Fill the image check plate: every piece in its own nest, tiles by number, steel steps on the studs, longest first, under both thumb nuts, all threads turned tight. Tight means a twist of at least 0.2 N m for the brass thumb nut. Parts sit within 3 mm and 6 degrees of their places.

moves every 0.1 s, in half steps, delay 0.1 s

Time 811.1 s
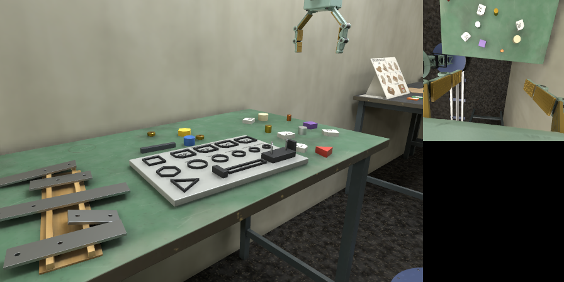C518 R610509556500600500439500580176e663337497

hold
R500504500
R500514500e500516500
R500530500e502532500
R500544500e500544500
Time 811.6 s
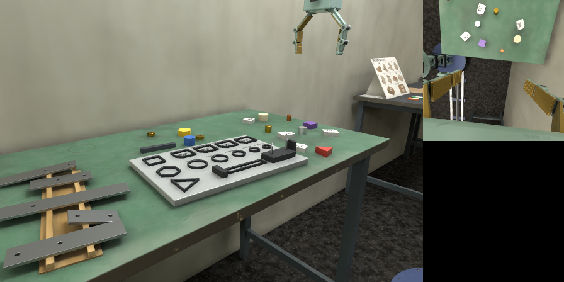C518 R610511556500600500440500580176e663338497

R500552500e497546505
R500552500e495546505
R500544500e498542502
R500538500e500540500
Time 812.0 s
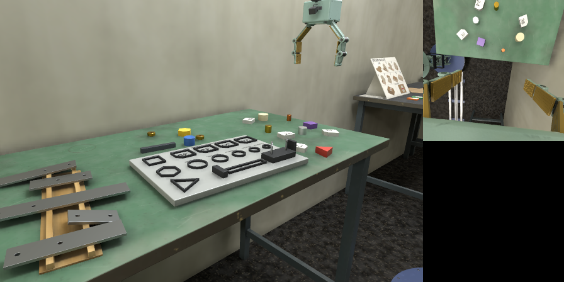C518 R610522556500600500440500580176e662348498

R500538500e502540498
R500542500e500542500
R500542500e500542500
R500540500e500540500
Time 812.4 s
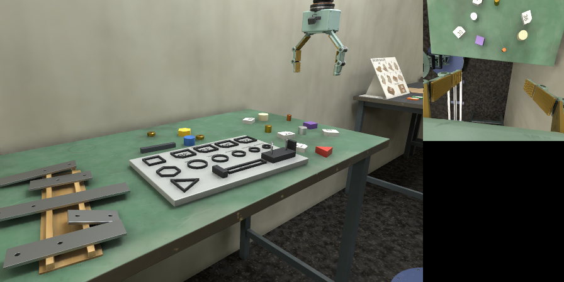C518 R610531556500600500440500580176e662357498

R500538500e502540500
R500534500e503538495
R500522500e507530493
R500508500
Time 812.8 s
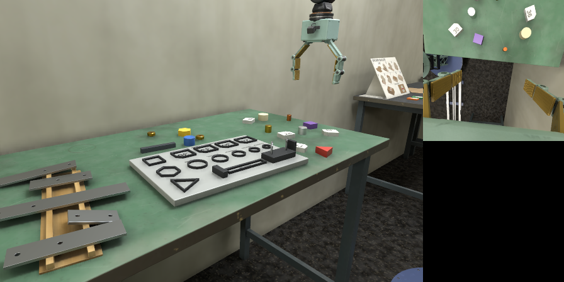C518 R610539556500600500440500580176e663365498

hold
hold
hold
hold
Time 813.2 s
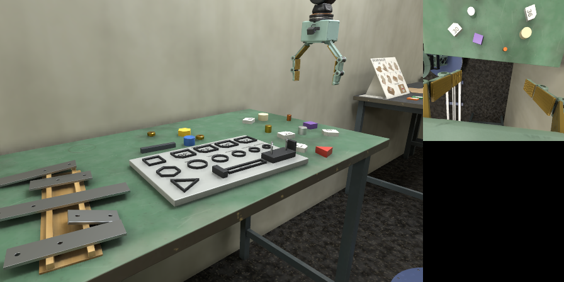C518 R610539556500600500440500580176e663367497

R495502497500502500460
R488502490500506500460
R472500473500516500460
R453500456500524500460
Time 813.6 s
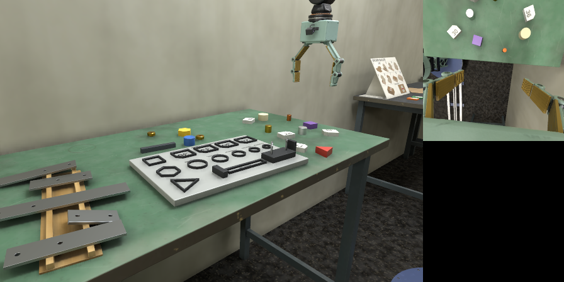C518 R609539555500600500442500582161e663367497

R434500439500534500460
R421500427500542500460
R413500417500546500460
R408502413498548502460
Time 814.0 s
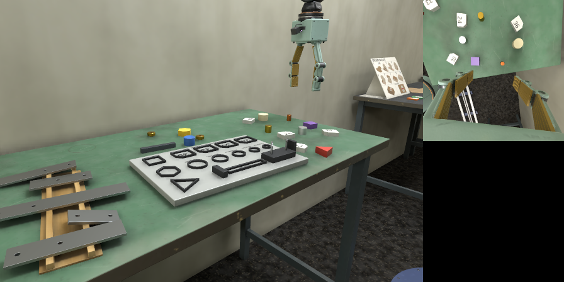C518 R594539541501600501467499594116e656367490

R408502413498550502460
R408500413496550503460
R406500414496548503468
R409502417497546505500
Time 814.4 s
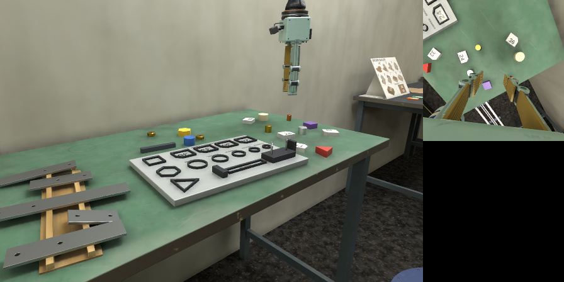C518 R574539523502600501504499600059e645369481

R419502424497542505500
R431504436497538505500
R451518454496526503500
R471530473496514503500
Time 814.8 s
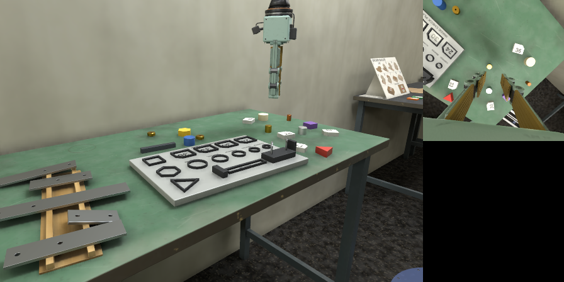C518 R558540508501600502534498594048e635372473

R486536488497508505500
R495530495
R500518498
R500510500
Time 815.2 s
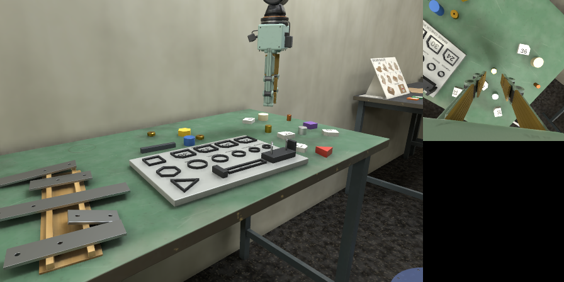C518 R555546505501600501539499592048e630376472

R500504502
hold
hold
hold
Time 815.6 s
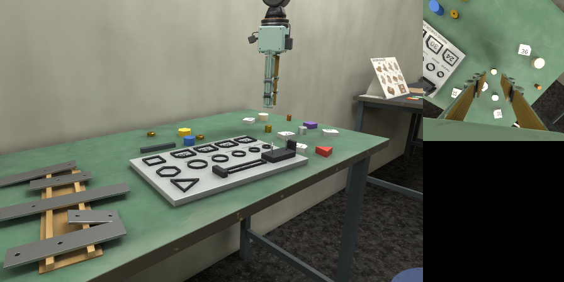C518 R555547505500600500539500592048e629376473

R500506500500500500490
R500514502
R500528502
R500540502
R500550502
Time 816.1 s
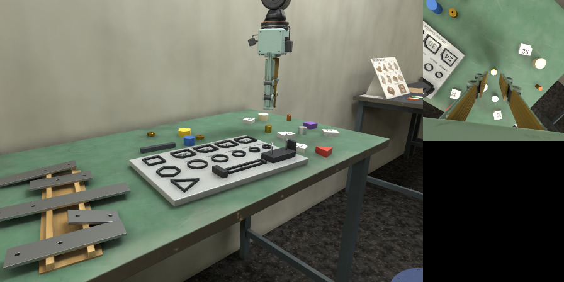C518 R555550505500600500539500592038e628378474

R500554502
R500556502500500500500
R500552500
R500542500
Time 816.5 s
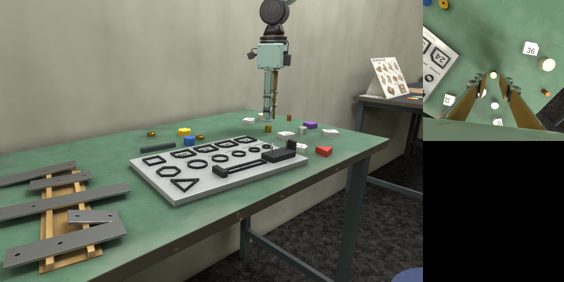C518 R555562506501600500539500592038e621384477

R500528500
R500516500
R500508500
hold
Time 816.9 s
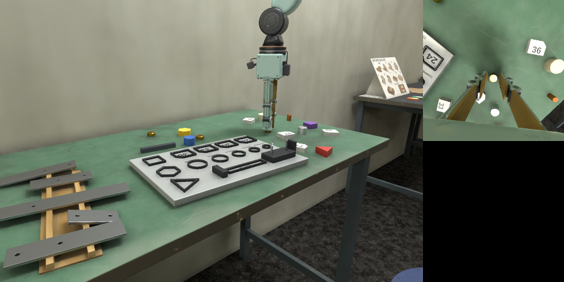C518 R555569506500600500539500592038e617388479

hold
R500500500500500500473
hold
hold
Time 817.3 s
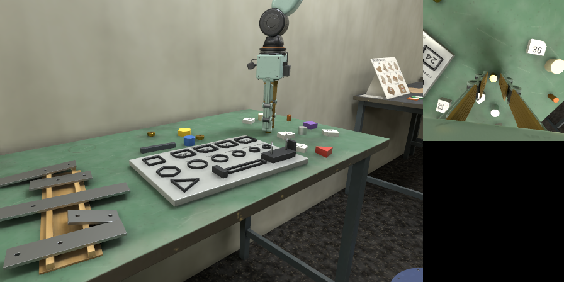C518 R555569506500600500539500592034e617388479

hold
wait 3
R500498500
R500494498
R499476494
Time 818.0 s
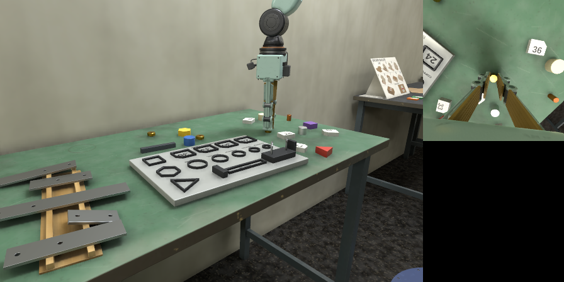C518 R555569506500600500539500592023e617388479

R495460487
R487452462
R476458435
R469470408
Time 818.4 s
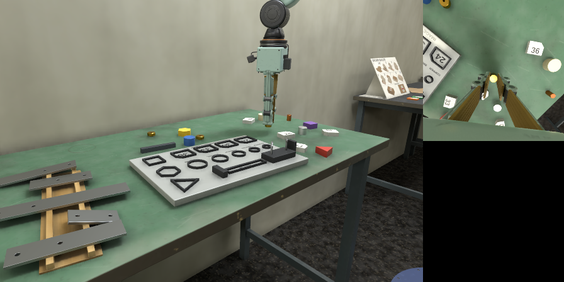C518 R554562502500600500539500592023e620383475

R464484393
R459494381
R459496378
R458500376
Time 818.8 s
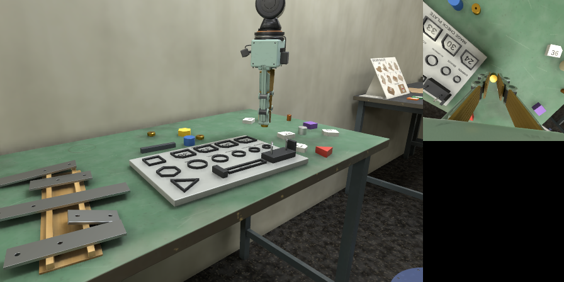C518 R546557480501600502539498592023e618382460

R459500378
R461500387
R465500403
R477504431
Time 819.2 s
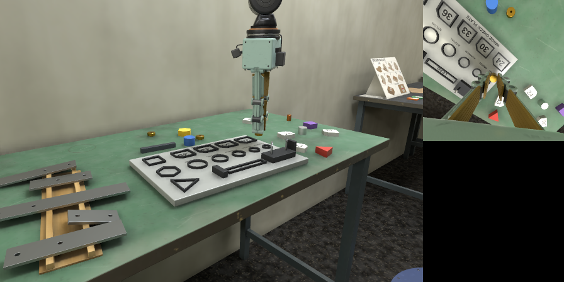C518 R537557454501600502539498592023e613383445

R486506458
R492514479
R496518491
R500514498
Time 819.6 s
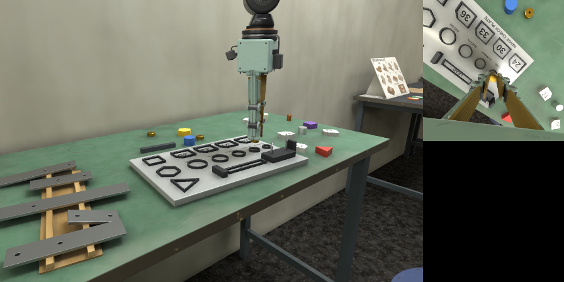C518 R534558443501600501539499592023e611385439

R502506500
R500502500
hold
hold
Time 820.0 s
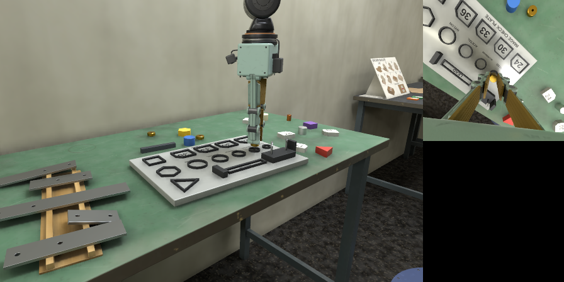C518 R533561443500600500539500592023e610386440

R500500500
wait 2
R500502500
hold
R500506500
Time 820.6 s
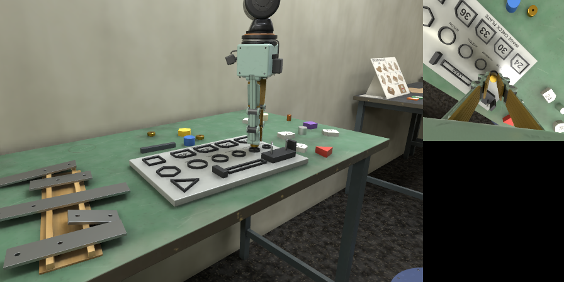C518 R533561443500600500539500592023e609386440

R502508500
R500510500
R500510500
R500508500
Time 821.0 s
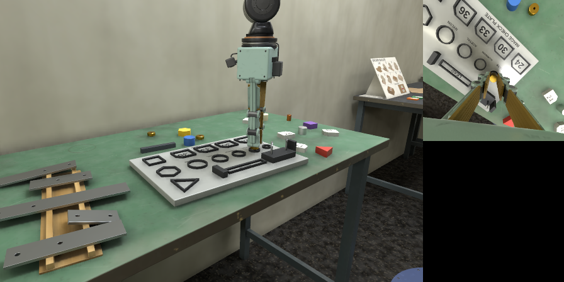C518 R533563443500600500539500592023e609387440

R500506500
R500502500
hold
hold
